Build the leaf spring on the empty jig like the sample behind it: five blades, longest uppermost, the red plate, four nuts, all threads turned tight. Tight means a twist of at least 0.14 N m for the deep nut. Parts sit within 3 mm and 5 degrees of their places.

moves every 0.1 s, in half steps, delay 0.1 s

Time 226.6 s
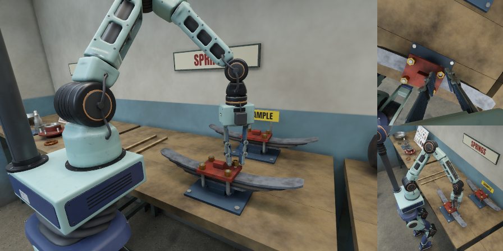C516 R533570397500600500598500521031e468441411

R500500500502390501500
R501500498500390500500
R500500500500390500500
R499500502502390501500e508492472
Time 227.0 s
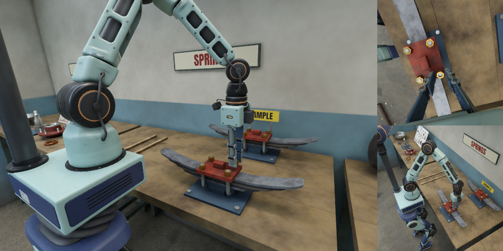C516 R533570397500600499549500587031e470438402

R500500500502390501500
R500500500502390501500
R500500500500390500500
R500500500500388500500
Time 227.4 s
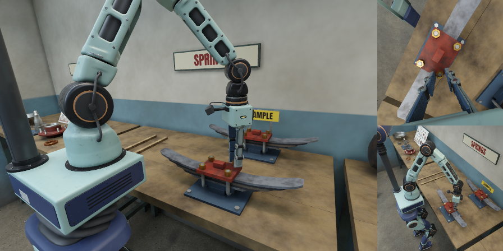C516 R533570397500600500479500598031e472436395

R500500500502390501500
R500498500502390501500
R500500500500390500500
R500500500500388500500
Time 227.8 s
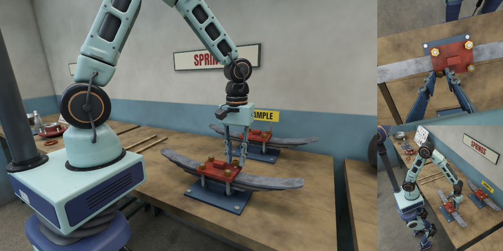C516 R533570397500600500408500540031e474435389

R500500500502390501500
R500500500502392501500
R498500499503392499500
R500500500501390498500
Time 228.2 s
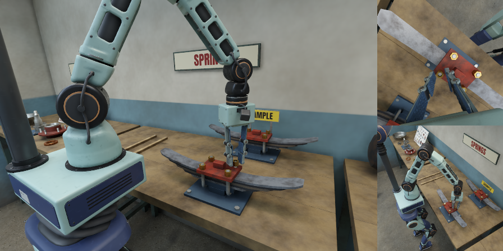C516 R533570397500600500409500458031e476435383

R500500500500390500500
R500500500500392500500
R501500498502390501500e507500481
R500500500502398501500
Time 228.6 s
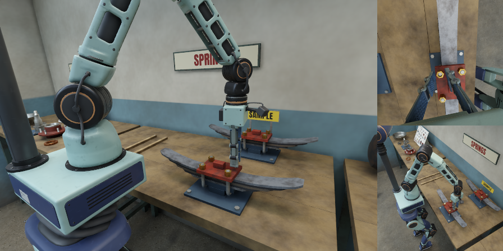C516 R533570397500600500470500405031e477435377

R501500503500436500500
R500500500500480500500
hold
hold
